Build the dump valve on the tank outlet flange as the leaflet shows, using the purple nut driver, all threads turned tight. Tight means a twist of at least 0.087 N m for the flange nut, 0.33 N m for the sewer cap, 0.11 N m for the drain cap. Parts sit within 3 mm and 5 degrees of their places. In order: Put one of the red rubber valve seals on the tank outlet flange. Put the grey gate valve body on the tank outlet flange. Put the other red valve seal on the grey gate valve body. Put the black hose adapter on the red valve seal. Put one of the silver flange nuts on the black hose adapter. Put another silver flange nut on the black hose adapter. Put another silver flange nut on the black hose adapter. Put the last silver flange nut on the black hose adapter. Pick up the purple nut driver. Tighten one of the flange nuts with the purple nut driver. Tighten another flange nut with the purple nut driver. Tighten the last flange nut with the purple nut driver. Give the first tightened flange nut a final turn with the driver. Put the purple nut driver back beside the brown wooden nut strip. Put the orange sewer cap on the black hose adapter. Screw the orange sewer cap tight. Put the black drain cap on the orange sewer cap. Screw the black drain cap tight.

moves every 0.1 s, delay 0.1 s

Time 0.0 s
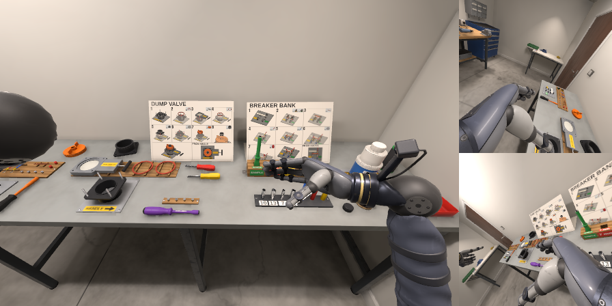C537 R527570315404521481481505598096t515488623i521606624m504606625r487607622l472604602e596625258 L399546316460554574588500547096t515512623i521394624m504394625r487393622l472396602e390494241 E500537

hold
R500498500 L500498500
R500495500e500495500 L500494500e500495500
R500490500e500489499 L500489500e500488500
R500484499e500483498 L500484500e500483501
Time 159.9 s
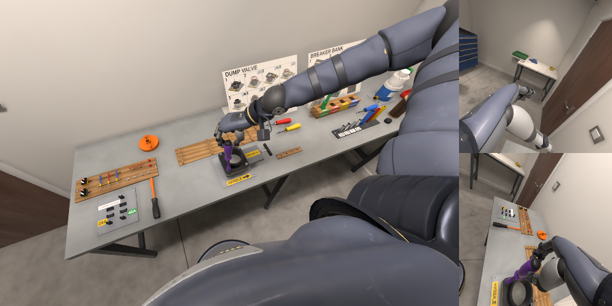C557 R500621336491600496402492521020t515529624i524565625m506563625r489543556l478542551e592529326 L374539276435554554564500577096t515512623i521394624m504394625r487393622l472396602e394487203 E478557

R499499500500485500500
R499499500500479500500
R500500500500474501500e507541502
R500499500500472501500
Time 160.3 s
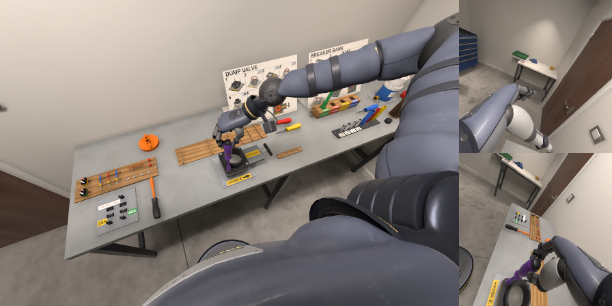C557 R499621337493600494401492493020t515529624i524565625m506563625r489543556l478542551e595538326 L374539276435554554564500577096t515512623i521394624m504394625r487393622l472396602e394487202 E478557

R499499500500467500500
R497498500500456500500
R497499499500458501500
R498499500500476501500
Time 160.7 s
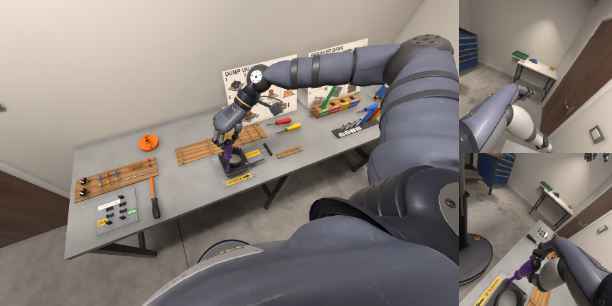C557 R499620336496599491419491442020t515529624i524565625m506563625r489543556l478542551e590549330 L374538276435554554564500577096t515512623i521394624m504394625r487393622l472396602e394487202 E478557

hold
R501500499500499499500
hold
hold
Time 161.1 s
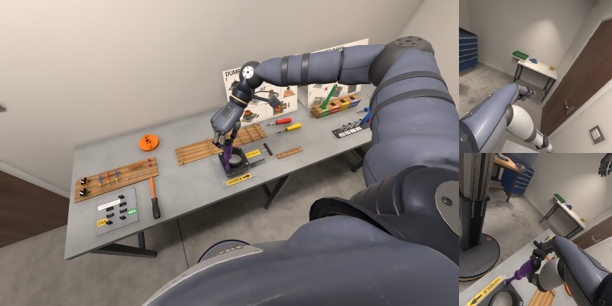C557 R499620336498599490427491432020t515529624i524565625m506563625r489543556l478542551e585550333 L374538276435554554564500577096t515512623i521394624m504394625r487393622l472396602e394487202 E478557

hold
hold
R499497501
R500496501500500499500
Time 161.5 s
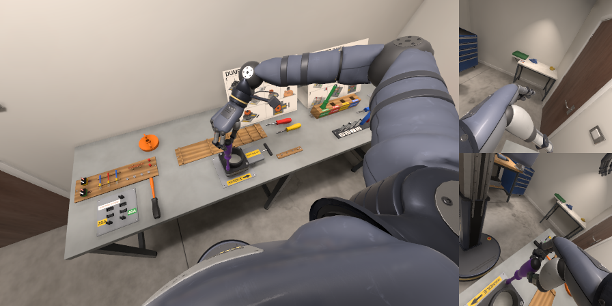C557 R499620336498599490427492432020t515529624i524565625m506563625r489543556l478542551e585550333 L374539276435554554564500577096t515512623i521394624m504394625r487393622l472396602e395487202 E478557

R500499501
R500503500
R500505500
R500506500
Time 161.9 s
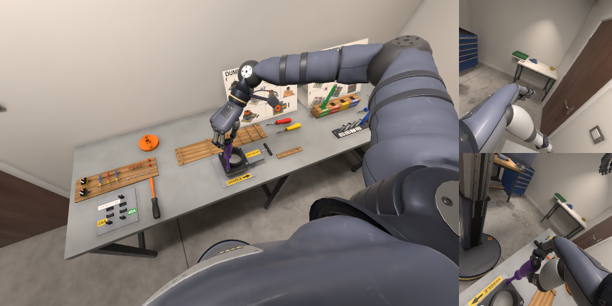C557 R499620337499599490427492432020t515529624i524565625m506563625r489543556l478542551e584550333 L374538276435554554564500577096t515512623i521394624m504394625r487393622l472396602e394487202 E478557

R500506500
R500505500
R500504500
hold
